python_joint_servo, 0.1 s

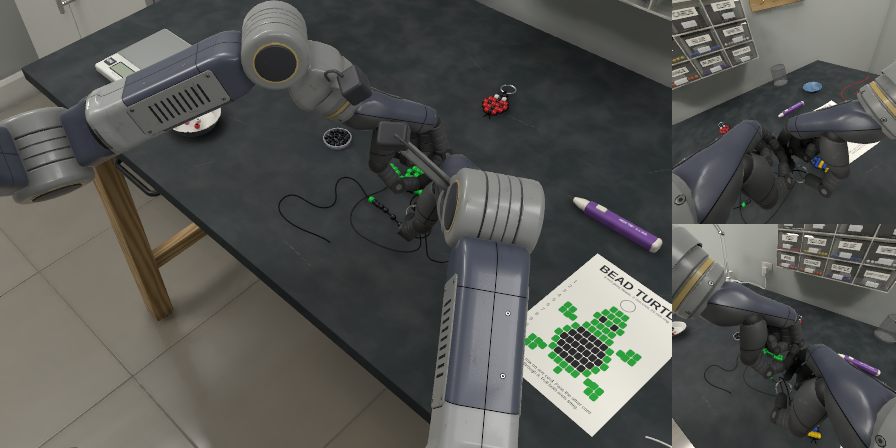R joints 23 44 -52 86 47 -67 30, 558 4 116, -13 48 -86, 97 25 0, 10, tips 18 29 107, 17 64 109, 6 44 67, -10 42 59, -22 41 53. L joints 25 52 -56 84 49 -68 32, 576 14 136, -10 -41 -91, -97 25 -1, 0, tips 17 -40 107, 19 -50 108, 6 -45 65, -10 -43 57, -22 -42 52. Torso joints 513. Camera 130 -332 711, 45 49 -75, 71 -70 -4
right.servo_j([0.398, 0.774, -0.899, 1.496, 0.818, -1.174, 0.530])
right.gripper.move(0.010)
right.move_thumb(0.018, 0.029, 0.107)
right.move_index(0.017, 0.064, 0.109)
right.move_middle(0.006, 0.044, 0.067)
right.move_ring(-0.010, 0.042, 0.059)
right.move_little(-0.022, 0.041, 0.053)
left.servo_j([0.432, 0.914, -0.984, 1.470, 0.858, -1.184, 0.560])
left.gripper.move(0.000)
left.move_thumb(0.017, -0.040, 0.107)
left.move_index(0.019, -0.050, 0.108)
left.move_middle(0.006, -0.045, 0.065)
left.move_ring(-0.010, -0.043, 0.057)
left.move_little(-0.022, -0.042, 0.052)
torso.move(0.513)

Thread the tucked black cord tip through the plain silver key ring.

right.servo_j([0.417, 0.704, -0.927, 1.552, 0.768, -1.163, 0.537])
right.gripper.move(0.000)
right.move_thumb(0.017, 0.032, 0.105)
right.move_index(0.019, 0.058, 0.106)
right.move_middle(0.006, 0.045, 0.065)
right.move_ring(-0.010, 0.042, 0.058)
left.servo_j([0.478, 0.848, -1.011, 1.530, 0.827, -1.188, 0.554])
left.gripper.move(0.001)
left.move_thumb(0.019, -0.046, 0.103)
left.move_index(0.020, -0.046, 0.105)
left.move_middle(0.006, -0.045, 0.064)
left.move_ring(-0.010, -0.043, 0.056)
left.move_little(-0.021, -0.042, 0.051)
